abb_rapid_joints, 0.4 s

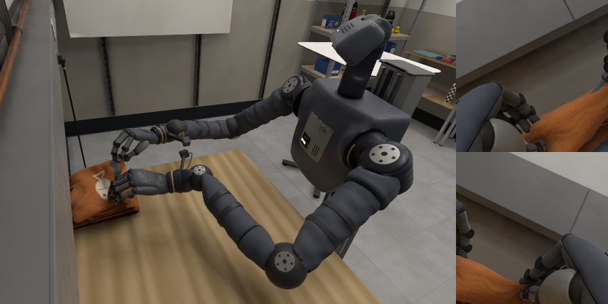R joints 35 31 -32 95 34 -17 17, 692 -115 110, 68 47 -56, 55 18 82, 0, tips 15 38 126, 22 51 126, 5 53 127, -12 47 122, -27 49 109. L joints 57 20 -70 94 -18 -65 88, 690 10 84, 71 -15 -69, -70 -10 -71, 18, tips 15 -31 125, 21 -65 125, 4 -64 125, -12 -64 122, -28 -65 109. Torso joints 550. Base. Camera 617 632 637, -28 -78 -55, -96 27 11
T_ROB_R: MoveAbsJ [34.8,30.6,-31.7,95.3,34.2,-16.9,17.3], vmax, fine, tool0;
T_ROB_R: g_MoveTo 0.0;
T_ROB_R: Set_thumb [14.9,37.7,125.9];
T_ROB_R: Set_index [21.7,50.8,125.8];
T_ROB_R: Set_middle [4.6,53.2,126.7];
T_ROB_R: Set_ring [-12.3,47.1,121.9];
T_ROB_R: Set_little [-27.3,49.2,109.4];
T_ROB_L: MoveAbsJ [57.5,20.0,-70.5,94.3,-18.2,-65.0,87.7], vmax, fine, tool0;
T_ROB_L: g_MoveTo 18.3;
T_ROB_L: Set_thumb [15.3,-31.2,124.8];
T_ROB_L: Set_index [20.9,-65.2,125.2];
T_ROB_L: Set_middle [3.9,-63.9,125.0];
T_ROB_L: Set_ring [-12.3,-63.5,121.8];
T_ROB_L: Set_little [-27.8,-65.4,108.9];
Set_torso [550.4];
Set_base [0.0,0.0,0.0];

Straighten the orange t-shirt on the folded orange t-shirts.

T_ROB_R: Set_thumb [21.7,87.6,95.1];
T_ROB_R: Set_index [17.7,24.3,111.5];
T_ROB_R: Set_middle [5.2,37.2,117.6];
T_ROB_R: Set_ring [-12.3,47.2,121.9];
T_ROB_R: Set_little [-27.1,49.6,109.4];
T_ROB_L: MoveAbsJ [57.4,20.0,-70.4,94.7,-18.3,-65.3,87.7], vmax, fine, tool0;
T_ROB_L: g_MoveTo 5.1;
T_ROB_L: Set_thumb [15.4,-38.5,124.7];
T_ROB_L: Set_index [20.9,-57.9,125.3];
T_ROB_L: Set_middle [3.9,-56.6,125.0];
T_ROB_L: Set_ring [-12.3,-55.0,121.8];
T_ROB_L: Set_little [-27.8,-58.3,108.9];
Set_base [-0.1,0.0,0.0];
